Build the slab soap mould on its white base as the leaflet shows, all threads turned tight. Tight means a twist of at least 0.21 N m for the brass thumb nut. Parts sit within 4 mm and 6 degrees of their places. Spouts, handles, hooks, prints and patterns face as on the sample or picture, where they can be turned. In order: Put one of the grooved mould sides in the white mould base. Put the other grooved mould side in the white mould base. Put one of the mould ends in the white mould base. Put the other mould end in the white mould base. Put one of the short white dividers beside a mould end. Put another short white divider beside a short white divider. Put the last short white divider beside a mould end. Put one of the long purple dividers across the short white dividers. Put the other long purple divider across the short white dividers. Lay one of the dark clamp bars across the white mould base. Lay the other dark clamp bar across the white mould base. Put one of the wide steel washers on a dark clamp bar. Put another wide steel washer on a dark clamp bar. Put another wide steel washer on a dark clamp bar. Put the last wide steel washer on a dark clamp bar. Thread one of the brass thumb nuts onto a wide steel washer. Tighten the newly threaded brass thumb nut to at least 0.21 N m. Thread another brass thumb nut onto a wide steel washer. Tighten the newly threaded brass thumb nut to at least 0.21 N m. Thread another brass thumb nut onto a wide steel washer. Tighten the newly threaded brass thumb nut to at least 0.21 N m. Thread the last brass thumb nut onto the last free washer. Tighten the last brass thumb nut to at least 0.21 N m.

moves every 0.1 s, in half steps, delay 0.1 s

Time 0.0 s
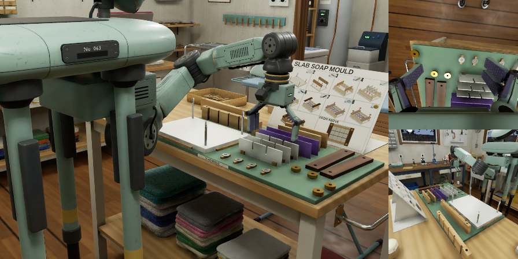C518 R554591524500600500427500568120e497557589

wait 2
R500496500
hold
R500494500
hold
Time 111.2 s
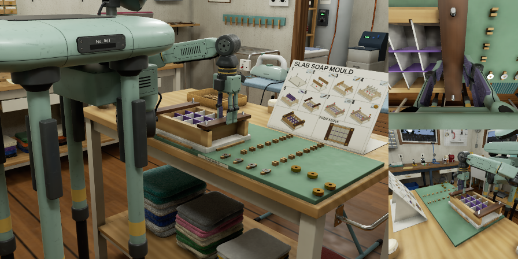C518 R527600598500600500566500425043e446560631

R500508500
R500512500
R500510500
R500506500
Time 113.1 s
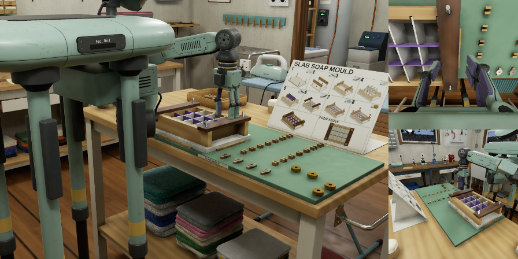C518 R527594593501600500566500425058e447556630

R494506393
R495528402e546482494
R495548424e551512506
R496566453e546542517
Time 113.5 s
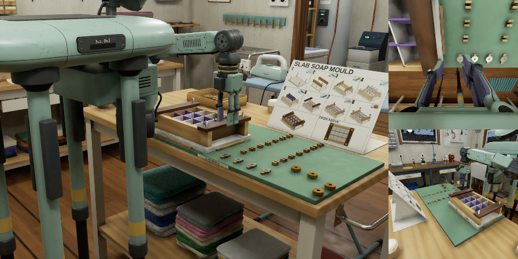C518 R526595573501600501566500425040e455549627

R499574478e531548519
R500570493
R499558497
R500538500
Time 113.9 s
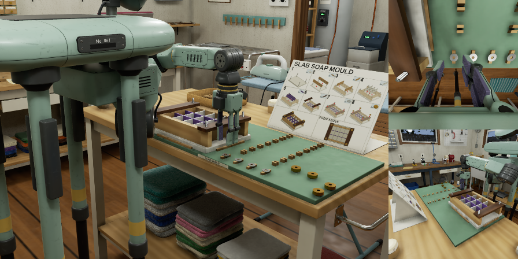C518 R525609567500600500566500425040e462556630

R500520500
R500506500
R500502500
hold
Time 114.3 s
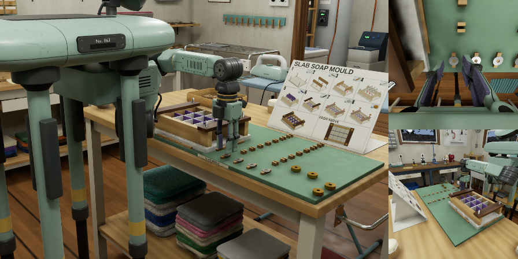C518 R525614566500600500566500425040e462558631

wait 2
R500504500
R502508501
R502518501
R500524500
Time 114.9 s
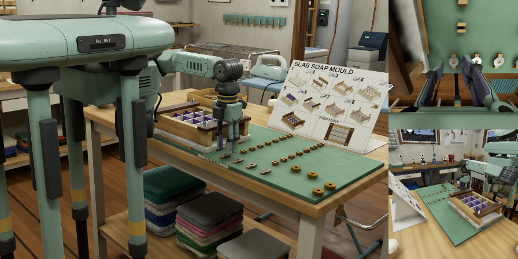C518 R525615567501600500566500425040e462559631

R500522500499498502500
R502514501500496500473
R500506500500498500500
R500502500500502500500
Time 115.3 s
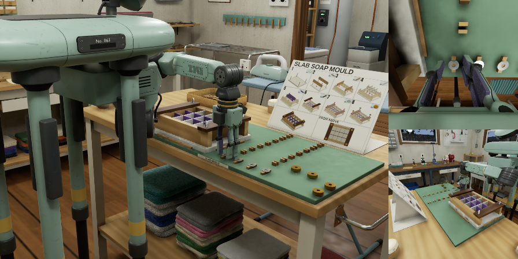C518 R526619567500600500567500426037e462560631

hold
hold
hold
hold
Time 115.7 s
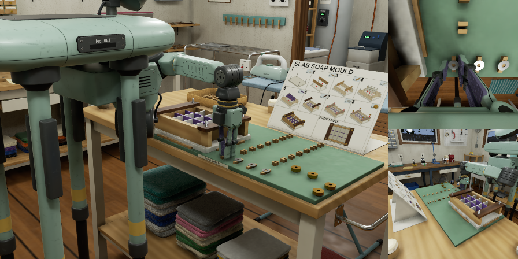C518 R526619567500600500566500425021e462560632

hold
R500494500
R498484499
R500462500
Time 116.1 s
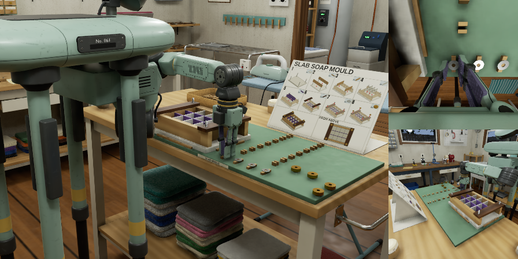C518 R526619567500600500566500425021e462560632

R499440502
R497422508e491478492
R495412520e481480493
R486414545e462492497
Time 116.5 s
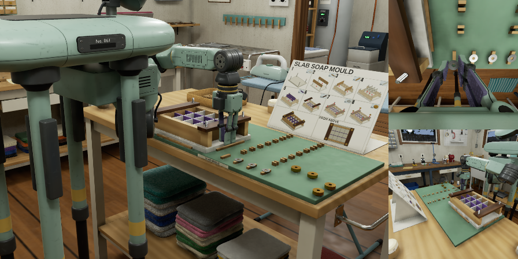C518 R525606568500600500566500425021e461556630

R479416572
R469438599e421506498
R466460615e405502490
R462482625e395492480
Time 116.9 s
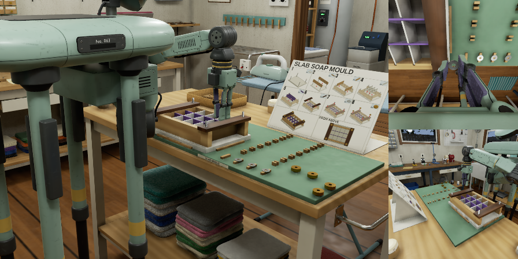C518 R520591583500600499566499425021e450556630

R462494625e407500480
R461500627e414496475
R460502628e429502477
R461502627e443500479
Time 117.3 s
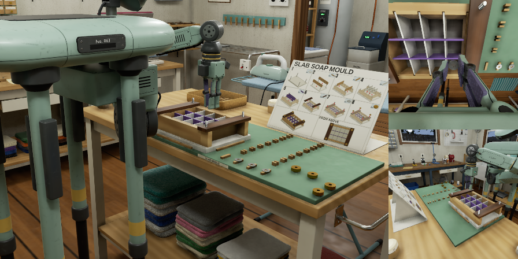C518 R513589609500600499566499425021e430556626

R462502625e454494479
R462502629e467498484
R462500625
R463502628e488508497
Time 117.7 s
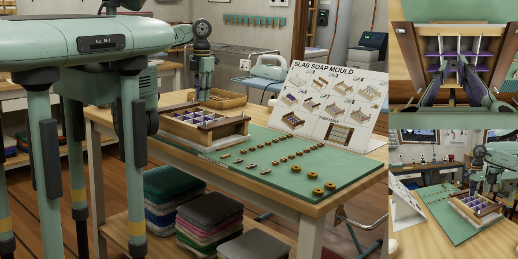C518 R505589634500600499566499425021e421556622

R463504621e494486491
R468510605
R473518585
R484524556
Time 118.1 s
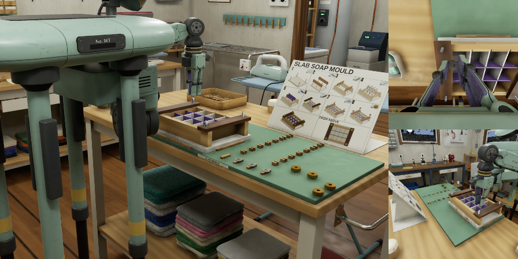C518 R499590656500600499566499425021e419555621

R494520529
R498510511
R501504503
hold
